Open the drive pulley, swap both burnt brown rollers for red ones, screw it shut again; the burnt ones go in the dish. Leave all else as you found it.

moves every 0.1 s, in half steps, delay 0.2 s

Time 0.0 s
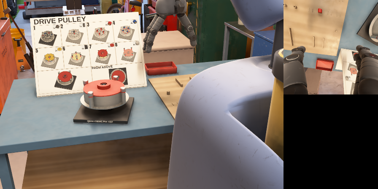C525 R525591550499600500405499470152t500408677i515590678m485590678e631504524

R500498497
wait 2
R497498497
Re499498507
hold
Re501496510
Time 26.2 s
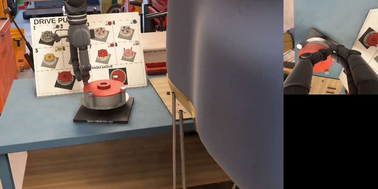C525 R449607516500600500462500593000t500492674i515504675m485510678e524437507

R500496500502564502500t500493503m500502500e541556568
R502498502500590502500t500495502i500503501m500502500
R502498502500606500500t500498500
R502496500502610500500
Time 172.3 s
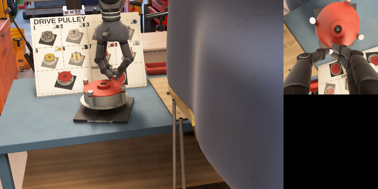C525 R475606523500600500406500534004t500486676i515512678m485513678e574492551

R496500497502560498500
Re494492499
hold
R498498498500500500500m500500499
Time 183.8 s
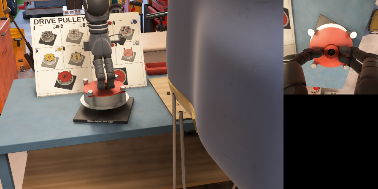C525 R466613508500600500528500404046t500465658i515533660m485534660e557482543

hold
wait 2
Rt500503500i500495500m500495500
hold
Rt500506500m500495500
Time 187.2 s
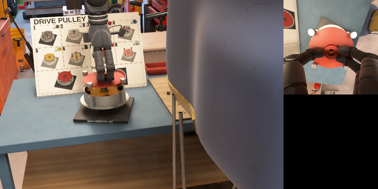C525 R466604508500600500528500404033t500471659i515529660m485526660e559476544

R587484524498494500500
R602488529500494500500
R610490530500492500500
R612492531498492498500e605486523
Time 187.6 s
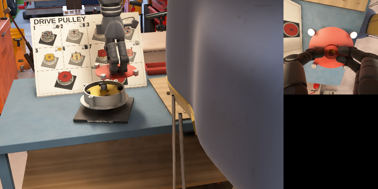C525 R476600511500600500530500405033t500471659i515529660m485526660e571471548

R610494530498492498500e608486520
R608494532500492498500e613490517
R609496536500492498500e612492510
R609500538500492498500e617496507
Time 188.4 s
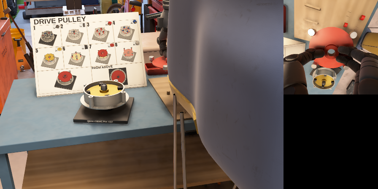C525 R526599527500600500541500409033t500471659i515529660m485526660e619467555

R598512552500492498500e611506486
R597518556500492498500e604512482
R594520558500494498500e600512479
R592522561500494500500e595516476
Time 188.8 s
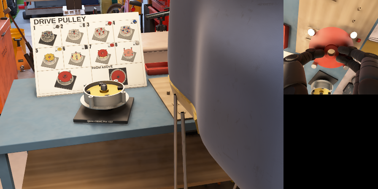C525 R548602539500600500547500412033t500471659i515529660m485526660e643468552

R591524563502492500500e587518475
R591526563502492498500e585526474
R590526561500494498500e587548473
R586532558500494498500e579552473
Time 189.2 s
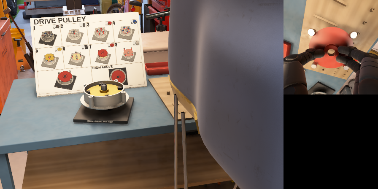C525 R566607550499600499551500414033t500471659i515529660m485526660e663471547

R579538555502494500500e562538476
R559546541502496500500
R538548526502498498500
R516540511502498498500
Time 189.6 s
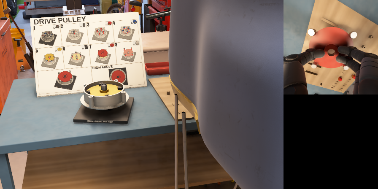C525 R587616565500600499556500417033t500471659i515529660m485526660e679479542

R504524503
R501510496
Rt500515493m500486493
hold
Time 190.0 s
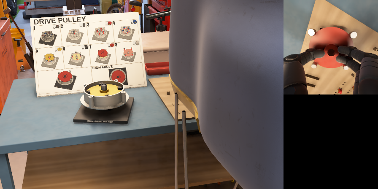C525 R593625570500600500557500418033t500471659i515529660m485526660e681484541

hold
hold
hold
R496494499
hold
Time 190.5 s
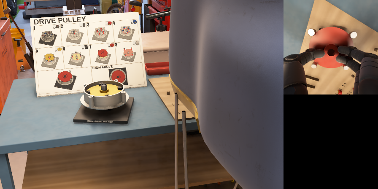C525 R593626569500600500557500418033t500471659i515529660m485526660e681484541

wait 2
R498498498
R498500498
R498504498
R498506500
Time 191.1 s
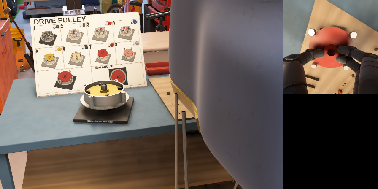C525 R592625570500600500557500418033t500471659i515529660m485526660e681484541

R498506500
R498506498
R498508498
R498508498
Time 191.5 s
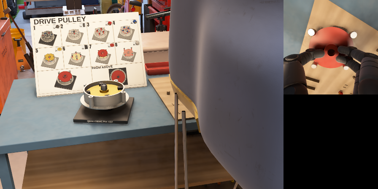C525 R592627570500600500557500418033t500471659i515529660m485526660e680486542

R498506498e507526497
R498496498e500502500
Re500494500
hold
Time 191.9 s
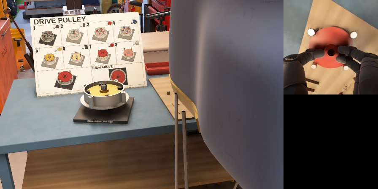C525 R592629570500600500557500418033t500471658i515529660m485526660e680488542

hold
hold
hold
Rt500510496i500490497m500491496
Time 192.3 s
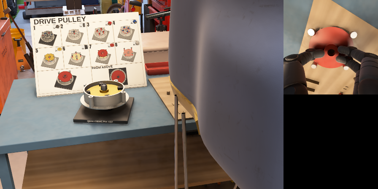C525 R592629570500600500557500418033t500471658i515529660m485526660e680487542

Rt500502499i500497499m500498499
Rt500499500i500501500m500501500
Rt500498500i500502500m500503500
R498498498t500497500i500503500m500504500
hold
Rt500498500
Ri500499500m500502500
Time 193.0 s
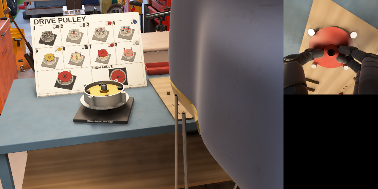C525 R592629570500600500557500418039t500469659i515531660m485528660e680487542

Ri500499500
hold
R498492498
R498482498
R498466498
R499452496
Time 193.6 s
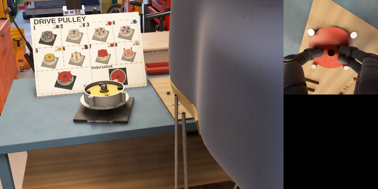C525 R592629570500600500557500418042t500467659i515532660m485531660e680487542

R493444493
R475446485500498500500
R451452470500494500500e471476512
R422458454500492500500e446476524
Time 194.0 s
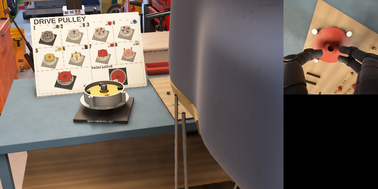C525 R592620570500600501557501418042t500467659i515531660m485531660e682483540

R402460439500490500500e433480529
R392464431500488500500e422486531
R390462429500488500500e414486532
R388466428500488500500e404486532
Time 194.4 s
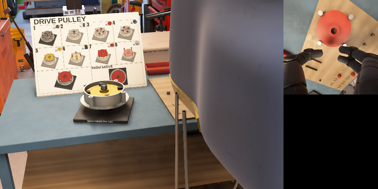C525 R577611561499600501561501421042t500467659i515531660m485531660e672477545

R386466430502488502500e403486527
R386472430502488502500e397490524
R385474432500488502500e390494521
R382476435500488502500e385490516
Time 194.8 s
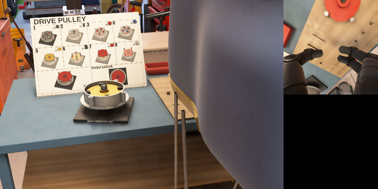C525 R554604546499600502568502427042t500467659i515531660m485531660e651473551

R380480437500486502500
R380486437500486502500
R380488439502488502500
R377494441502488502500e374504495
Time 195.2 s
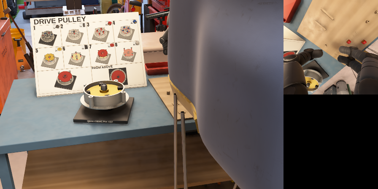C525 R529600533498600502575503433042t500467659i515531660m485531660e625471555

R375496442502488502500e372504488
R377500443502488502500e377510483
R377502444502488502500e380512478
R376502446502488502500
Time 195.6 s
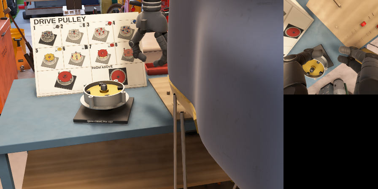C525 R503599521497600503580504441042t500467659i515531660m485531660e597471554

R380504449501488504500
R395512454501488504500
R418518463502490502500
R450520476
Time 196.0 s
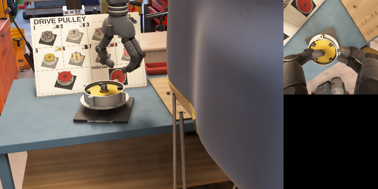C525 R477600510496600503585505448042t500467659i515531660m485531660e570473548

R476518489
R493510496
hold
R500498498500500502500
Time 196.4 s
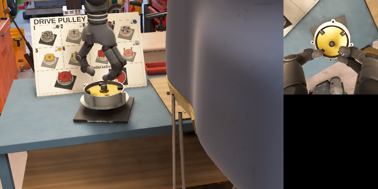C525 R464604505496600503587505452042t500467659i515531660m485531660e558478544

hold
hold
hold
hold
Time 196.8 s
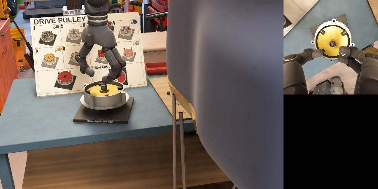C525 R464605505495600503587506452042t500467659i515531660m485531660e559478544

R503500496
hold
hold
hold
R502508500t500506500i500495500m500495500
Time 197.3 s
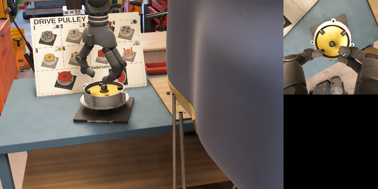C525 R465605505495600503587506452042t500467659i515531660m485531660e559478544

R503520505e504508503
R506536509t500502500i500499500m500499500
R510546512t500503499i500497499m500497499
R507542507t500501500i500498500m500498500
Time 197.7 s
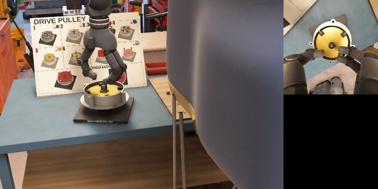C525 R465607505495600503587506452035t500471659i515528660m485528660e559479544

R504528503t500503499i500496499m500496499
R500512498t500508496i500491497m500491497
Rt500501500i500498500m500498500
Rt500498502i500502501m500503501
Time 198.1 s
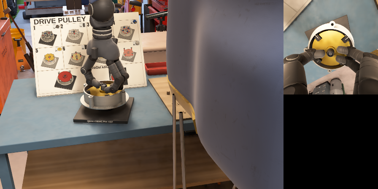C525 R467616507495600503587506452029t500474658i515525659m485525659e560485545

R500498498500498500500m500505502
Ri500503501
Rt500499500
hold
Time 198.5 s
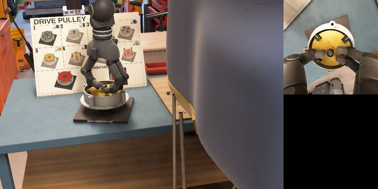C525 R467616507495600503588506452029t500474659i515524660m485525660e560485545

R499500496
R499502496
R498504498
R498504498
R498504498
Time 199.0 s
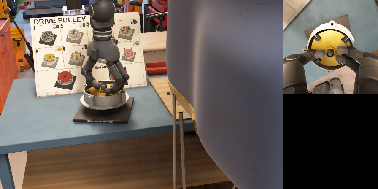C525 R467616507495600503588506452030t500473659i515525660m485526660e560485545

R498502498
R498498498
hold
hold
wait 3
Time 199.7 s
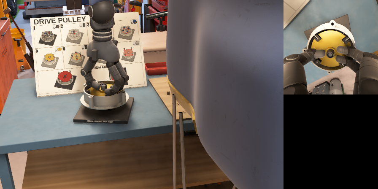C525 R467617507495600503588506452030t500473659i515525660m485525660e559486545

Rt500506500i500495500m500495500
hold
Ri500495500m500495500
Rt500498500i500495500m500495500
Ri500499500m500495500
Rm500495500
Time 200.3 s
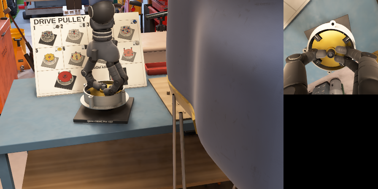C525 R466617507495600503588506452021t500477659i515521661m485520660e559486545

Rm500495500
Rt500502499i500498499m500499499
Rt500506498i500496498m500497498
Rt500509496i500493497m500495497
hold
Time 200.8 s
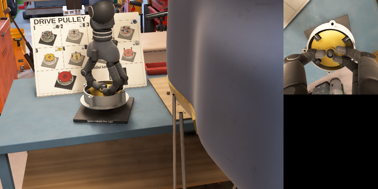C525 R467617507495600503588506452020t500476658i515520660m485516660e560486545

hold
Ri500492497
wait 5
R500498498502500500500
R500494498503500505500
R501490496505500507500
R501484496503502507500i500492496
R498482498t500509496i500491495m500494497
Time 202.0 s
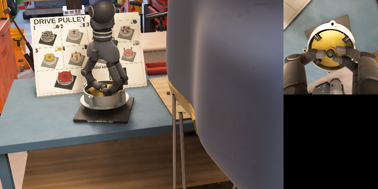C525 R467617507493600504588508453019t500477658i515520661m485516660e560485545

R498482498500500500500t500510495i500490494m500493496
R498486498t500511495i500489494m500492496
hold
R500494498
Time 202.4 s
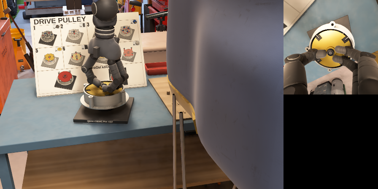C525 R467614507491599505587511452018t500477659i515520661m485516660e562484546

hold
hold
R498488498
R498478498
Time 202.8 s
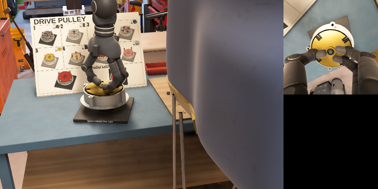C525 R467613507491599505587511452018t500477659i515520661m485515660e562483546

R499470496
R501464496
R500458498
R504458499
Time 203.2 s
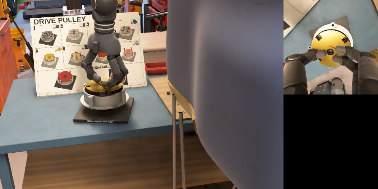C525 R467610507491599505587511452018t500477659i515520661m485515660e563481546

R519466496500498500500
R540474496500496500500
R566480495500494500500
R585486495500494500500e567486520
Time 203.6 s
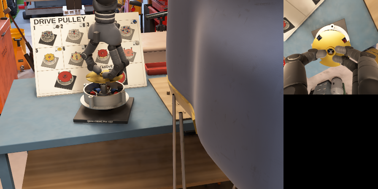C525 R469602507491599505587511453018t500477659i515520661m485515660e565476546

R599490493500492498500e579484522
R607492493498490498500e589488522
R611494496498492498500e600492522
R610496502498492498500e602496519
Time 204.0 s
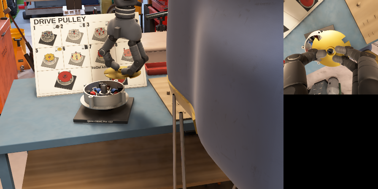C525 R483600507490599505589511456018t500477659i515520661m485515660e579472551

R605502513500490498500e607496516
R602506529500490498500e618502514
R595512546498490498500e621506508
R583514562498488500500e618510501
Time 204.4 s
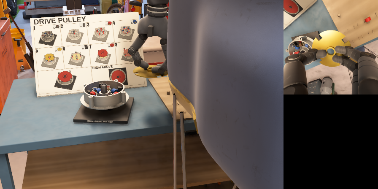C525 R509600507490599504592511463018t500477659i515520661m485515660e601471554

R570520575500488498500
R556522585500490498500
R543526592500492498500t500511494i500489493m500493497
R534526597500492500500e564518495
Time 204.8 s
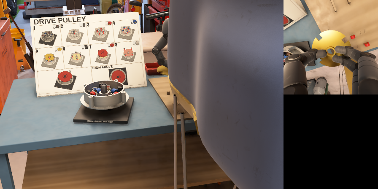C525 R527603520490599503595511471018t500477659i515520661m485515660e625472555

R531528598500492500500e554516495
R529530598502492500500e546518495
R527538589502492500500e533526497
R525544578502494500500e523530498
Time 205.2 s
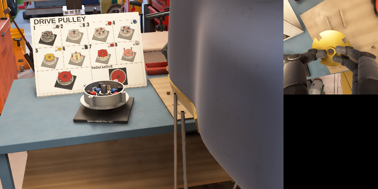C525 R536610541490599502597510477018t500477659i515520660m485515660e639476554

R517550557502496500500e514534501
R510548533502498500500e502534502
R502536511
R498522500
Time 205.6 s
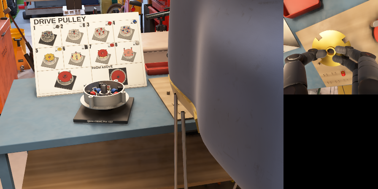C525 R541620558490599501598510482018t500477659i515520660m485515660e643482554

hold
hold
R498496498
hold
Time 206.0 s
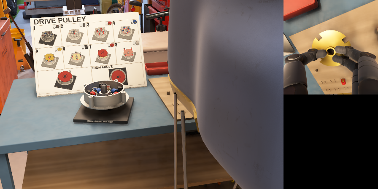C525 R542627560490599502598510482018t500477659i515520660m485515660e643485554

hold
hold
R498494498
R496494497
hold
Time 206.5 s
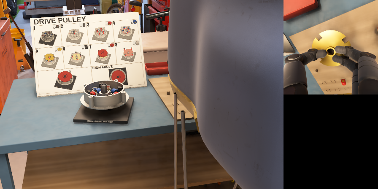C525 R542627560490599502598510482018t500477659i515520660m485515660e643486554

hold
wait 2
R500500498
R500504498
R498506498
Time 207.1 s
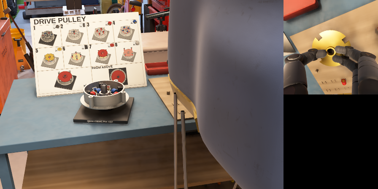C525 R541626560490599502598510482018t500477659i515520660m485515660e643486554

R498506498
R498506498
R498506498
R498506498
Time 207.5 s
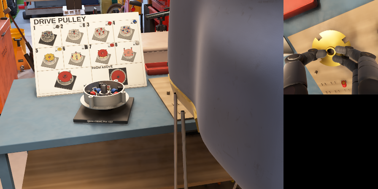C525 R541629560490599502598510482018t500477659i515520660m485515660e642487555

R498496498
hold
R498496498
hold
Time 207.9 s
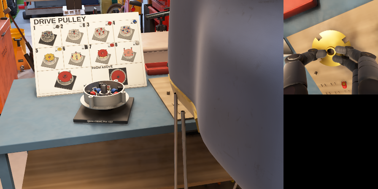C525 R541629560490599502598510482018t500477659i515520660m485515660e642488555

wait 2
Rt500510494i500489494m500494497
Rt500505497i500494497m500497498
Rt500499500i500501500m500501500
Rt500498500i500502500m500502500
Rt500497500i500503500m500503500
R500498498t500494500i500506500m500510500
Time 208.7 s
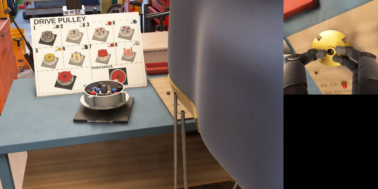C525 R541629560490599502598510482019t500477659i515520660m485516660e642488555

Rt500497500i500504500
Rm500506500
hold
hold
